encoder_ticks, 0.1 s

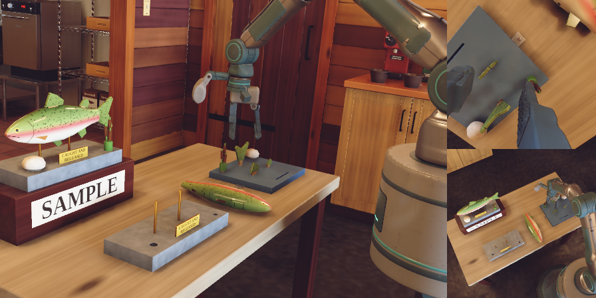R joints 24 49 86 1 45 50, 602 -255 142, 0 1 -100, 97 25 0, 59. Torso joints 270. Base. Camera 218 1286 547, 25 -93 -27, -96 -28 8
2324,2607,3030,2056,2557,2623,59,270,0,0,2048

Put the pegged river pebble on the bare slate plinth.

2371,2643,2957,2049,2590,2543,63,270,0,0,2048
